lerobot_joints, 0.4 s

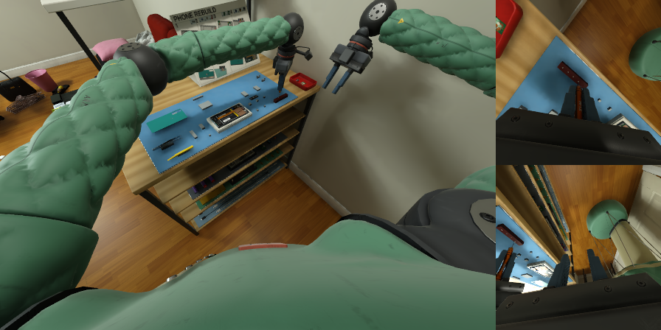R joints 73 79 -67 111 -61 93 -81, 614 -456 157, -21 45 -87, -91 -41 0, 34. L joints 88 -7 -89 67 87 -90 -52, 785 -337 80, 0 0 -100, -81 58 0, 12. Torso joints 582. Base. Camera 131 -25 508, 54 -13 -83, -24 -97 0
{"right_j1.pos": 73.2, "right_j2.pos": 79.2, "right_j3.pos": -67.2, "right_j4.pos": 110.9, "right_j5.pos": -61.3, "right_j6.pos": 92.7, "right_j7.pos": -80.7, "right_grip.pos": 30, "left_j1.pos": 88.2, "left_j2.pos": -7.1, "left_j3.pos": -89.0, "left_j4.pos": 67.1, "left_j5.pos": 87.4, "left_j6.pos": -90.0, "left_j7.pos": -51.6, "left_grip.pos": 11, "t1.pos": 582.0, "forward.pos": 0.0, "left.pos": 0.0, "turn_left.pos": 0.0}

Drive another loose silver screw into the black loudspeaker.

{"right_j1.pos": 73.2, "right_j2.pos": 79.2, "right_j3.pos": -67.2, "right_j4.pos": 110.9, "right_j5.pos": -61.3, "right_j6.pos": 92.7, "right_j7.pos": -80.7, "right_grip.pos": 30, "left_j1.pos": 88.5, "left_j2.pos": -7.0, "left_j3.pos": -88.7, "left_j4.pos": 67.1, "left_j5.pos": 87.5, "left_j6.pos": -90.4, "left_j7.pos": -51.6, "left_grip.pos": 0, "t1.pos": 582.0, "forward.pos": 0.0, "left.pos": 0.0, "turn_left.pos": 0.0}
